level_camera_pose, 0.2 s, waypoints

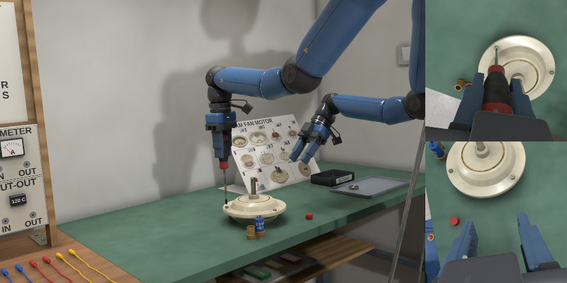R 268 272 1462, -59 74 -32, -47 0 88, 50. L 18 220 1344, 0 100 0, 60 0 80, 30. Base. Camera 438, -1 14 99, 100 6 0
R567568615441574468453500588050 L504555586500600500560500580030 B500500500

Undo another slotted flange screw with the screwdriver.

R567568615441574468452500588050 L504555586500600500592500540000
